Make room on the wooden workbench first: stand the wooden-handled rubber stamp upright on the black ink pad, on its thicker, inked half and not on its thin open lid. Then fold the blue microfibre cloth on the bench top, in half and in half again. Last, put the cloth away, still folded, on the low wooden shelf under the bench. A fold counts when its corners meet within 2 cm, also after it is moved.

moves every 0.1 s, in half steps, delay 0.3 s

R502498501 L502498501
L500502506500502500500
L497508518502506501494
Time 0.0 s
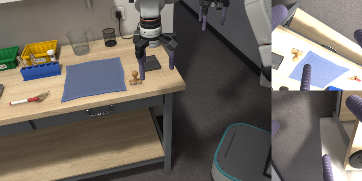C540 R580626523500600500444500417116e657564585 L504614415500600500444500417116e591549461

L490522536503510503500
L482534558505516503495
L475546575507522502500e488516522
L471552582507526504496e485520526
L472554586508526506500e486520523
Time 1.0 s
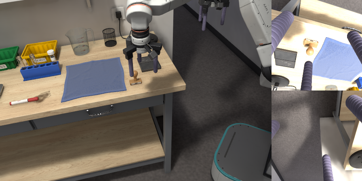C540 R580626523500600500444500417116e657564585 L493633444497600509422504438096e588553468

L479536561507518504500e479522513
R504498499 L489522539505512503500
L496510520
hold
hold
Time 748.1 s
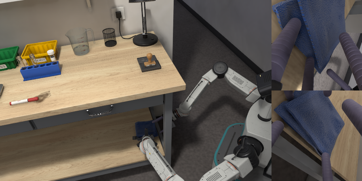C540 R508825535413546483458412478103e634747594 L489833521497555583501417555071e545795386

R504492493
hold
hold
R503502503499500504496
R504504505499500509483
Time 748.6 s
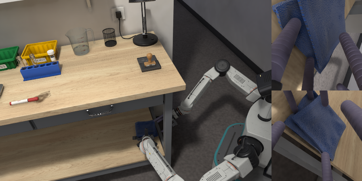C540 R511819531414547479454412489099e637744595 L489833521497555583501417555071e545795386

R505512511496500516500
R505514515494500523484
R506518521493500525500e532618545
R508516520492500528500e533614534
R509518516492500530487e532610524 Le499500502
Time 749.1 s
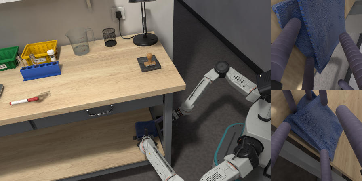C540 R512820532412541478460409489082e639752600 L489833521497555583501417555071e545795386

R507518510494500529500e527608513 Le500510506
R504516507494502529489e524604503
R502516501492504530500e521606494
R503518497492504530500
R503516495494504529491
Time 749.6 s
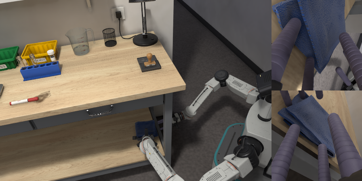C540 R513826536404517476483401495053e647781608 L489833521497556583501417556071e545795386

R503516497494504529500
R503514497495504525500
R503510497496502516500
R501500498497500509500
R502500499
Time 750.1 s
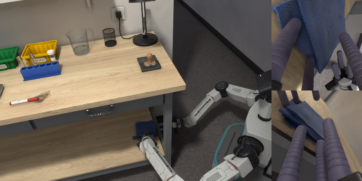C540 R514830536403491479509400501032e652806604 L489833521497556583501417556071e545795386

R502500499501500502497
hold
R500498500
hold
hold
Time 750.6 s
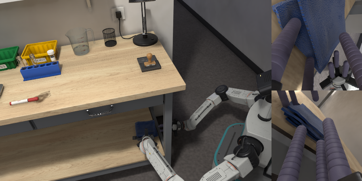C540 R514832536404482480517402503032e652812601 L489833521497555583501417556071e545795386

hold
R501494502501500496504 L500496500
R501492502501500489514 L500486500499500498497
R499486502503498482500 L498478501
R499482502507496475521 L494476500499498498484
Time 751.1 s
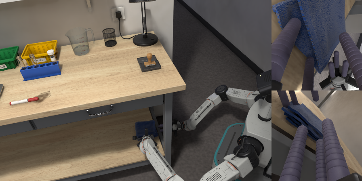C540 R514832536403483480517401503029e652812601 L489833521497555583501417556071e545795386

R499476504508494470500 L485484498
R499478504506494471500 L475492495500496500500
R495482510506496471500 L469498495500496500486
R486486517503498470500 L467498495499496498500
R480488523501498468489 L470500497499496498491
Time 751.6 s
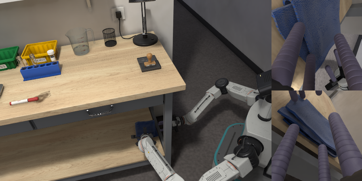C540 R514828537403504477496400499056e651798607 L487829521496556583499417556055e545794387

R472490532501500468500 L472502498500496500500
R467492537500502466480 L476506497500496500500
R465492538500502466500 L484508496
R466490540498502467500 L493510498
R466494540498502467493 L500512500
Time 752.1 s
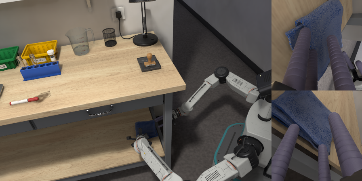C540 R508825543408531476469405496048e644769606 L478830520494556583496417556032e543794390

R464494538498502467500 L502512499
R464498532500502473500 L502512499
R467512516501502483500 L500512500
R473528502 L501510502
R482534497
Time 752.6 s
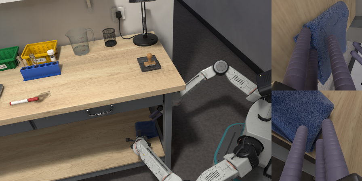C540 R498823553421556476442418498029e632738588 L477833519494556583496417556032e543795391

R489528499
R496522499500500500500
R499516498
R502514499
R502510501
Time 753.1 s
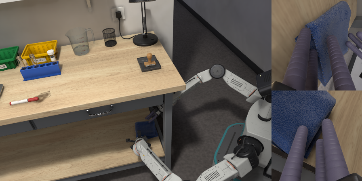C540 R492831554424561477438422498029e624739579 L477834520494556583496417556032e543796391

R500504500
R500500500
Le501510504
hold
hold
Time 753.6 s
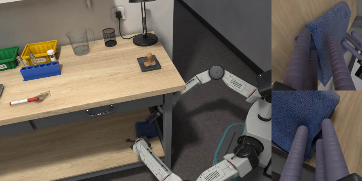C540 R492834554424561477438422498028e623742579 L477834520494556583496417555032e543796391

L502502499
R502498499504500501500
R502498499511500503500
R502496499513500502494
R501498498
R501500498502500501489
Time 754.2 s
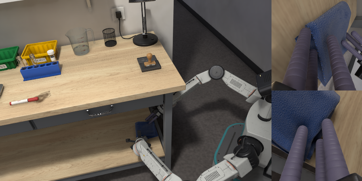C540 R492834554424561477438422497029e623741579 L477834520494556583496417555031e543797391

R504502499500500500500
R504500499498500499495
R503500497
R503502497498500501487
R503502497496500499500
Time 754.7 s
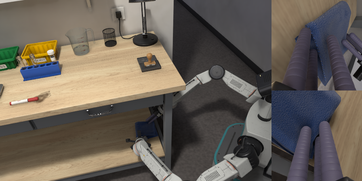C540 R492834554423561481439421493017e622740577 L477834520494556583496417555031e543797391

hold
hold
hold
hold
R502498499
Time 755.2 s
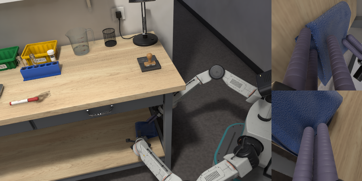C540 R493834553424561479438421495008e623740578 L477834520494556583496417555031e543797391

R502492499
R502486499
R502482499
R500480500
R500482500
R500486500
hold
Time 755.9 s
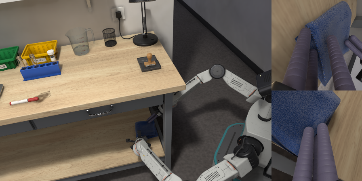C540 R493831553424561479438422495008e623738578 L477834520494556583496417555031e543797391

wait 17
R501496502
R499496504
R497496505
R495498506
R496498507
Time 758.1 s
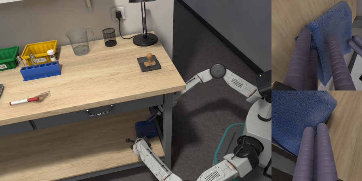C540 R493829553424561479438422495008e624736577 L477834520494556583496417555031e543797391

R496496507
R496496507
hold
hold
hold
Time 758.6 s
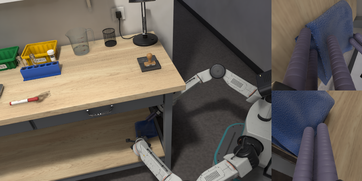C540 R492829555424561479438422495008e623737577 L477834520494556583496417555031e543797391

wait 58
R501500502
R501504502
R501508502
R500510500
R500508500
R501508502
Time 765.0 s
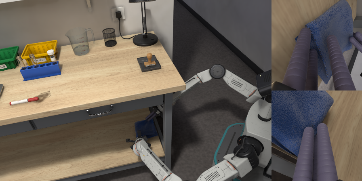C540 R491829555424561479438422495008e623738577 L477834520494556583496417555031e543797391

R501508502
R500510500
R500508500
R500506500
R502502501
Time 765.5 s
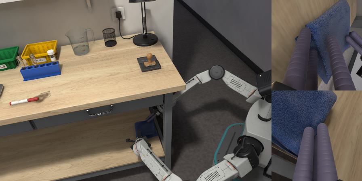C540 R491833556424561479438422495008e622740578 L477834520494556583496417555031e543797391

R502500501500500500510
R501498502501500502505
R499498502502500501509
R499498504
R497498505504500501509
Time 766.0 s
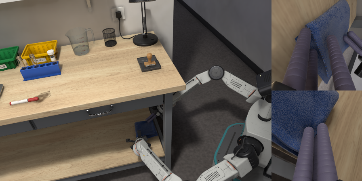C540 R491834556424561479438421495008e622742578 L477834520494556583496417555032e543797391

R497498505
R499498502502500499505
R497496505
R499498502502500501500
R499498502
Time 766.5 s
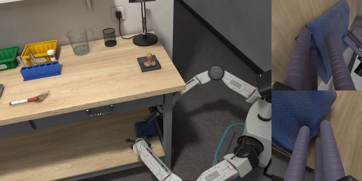C540 R491834557423561481439421493022e622741578 L477834520494556583496417555031e543797391

R501496502
R501490502
R501482502
R500476500 L502496499
R503474497500500500507 L502488499
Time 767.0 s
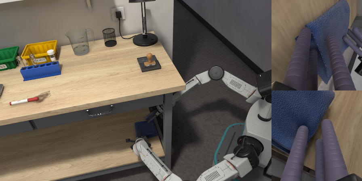C540 R490833557423561481439421492027e622741577 L477834520494556583496417555031e543797391

R509472489 L502480499
R516470478501498504522 L502476499498500501504
R527474467500498508500 L504474499496502501500
R535482458499498509515 L505472496492504500517
R539484450501498510500 L508472493484508501500
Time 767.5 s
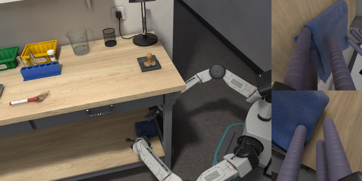C540 R491828557423561481439421492034e623736576 L477833519494556583496417556032e543796391

R539484450501498510514 L513476488475512501515
R540486452501496510500e520504525 L516474485471516501500
R540486452501496510515 L516474483468516499512
R537484451499498511500 L514474483471514501500
R536486453499498509506 L512476486475512501503
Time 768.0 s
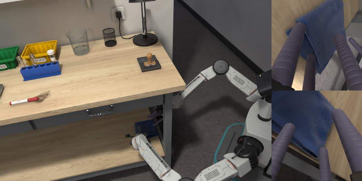C540 R500823545419555481446416490078e630734583 L479826518498565576500424565064e541790393

R531490463500498506500 L509484489481508500500e491490526
R522492475502498506500 L506488494487506500500e494498521
R510496486 Le495494512
hold
L502498499
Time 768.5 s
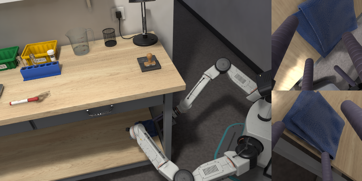C540 R510819533415548479454412489099e635734588 L482820514506581558508442581080e537783400

hold
R501498502498500501496
R501500504497500503500
R504504505499500509483
R505512509496498516500
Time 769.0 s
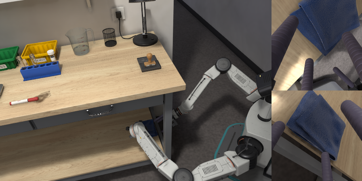C540 R511819531414547479455412488099e635734588 L482820513507583556510444582080e537782401

R507516517494498523484
R508518520494500527500e525618561
R508516520492500530486e528614550
R507518517492502530500e523606535
R505520511493502531500e515608521
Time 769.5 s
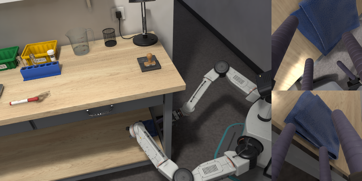C540 R512822534409534477467406491066e638748598 L482820513507583556510444582080e537782401

R505518503492502534489
R504518499492504534500
R503520497492504534491
R503516495493504531500
R505514494495504525500
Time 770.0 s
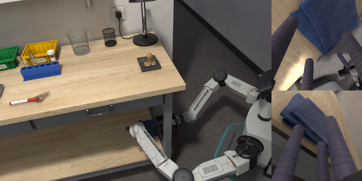C540 R513828537403506477494400498042e644776606 L482820513507583556510444582080e537781401

R505508494497502518500
R502502499497502511500
R500500500
R502500499498500501497
R502498499
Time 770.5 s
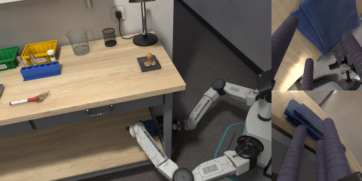C540 R514832536403483480516401503032e644797603 L482820513507583556510444582080e537781401

hold
hold
hold
L503500503502498501497
L506504506509496501488
L510510512515490500500e511528476
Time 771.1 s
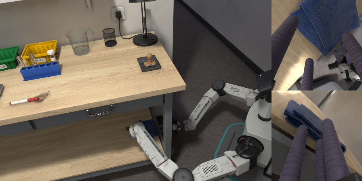C540 R514832536403482481517402504029e644798602 L482820513507583556510444582080e537781401

L516514518521486500489e515530466
L519518521527482500500e520528456
R500496500502500499503 L517518522530480501491e523526453
R499498498503500497500 L517520520530482501500e523528459
R498498499506502494506 L516516518527484500496
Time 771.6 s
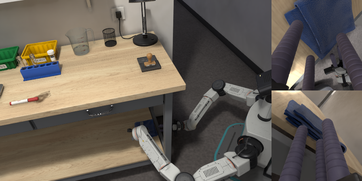C540 R514832536403482481517402504029e644798603 L484823516502577564504436577056e539786395

R496496499511502488500 L512518513521486500500
R493494498518502482506 L509516508515490500500
R493494498520504477500 L505516503
R493494496522504475505 L502514501502500501500
R494494495523504474500 L502512501
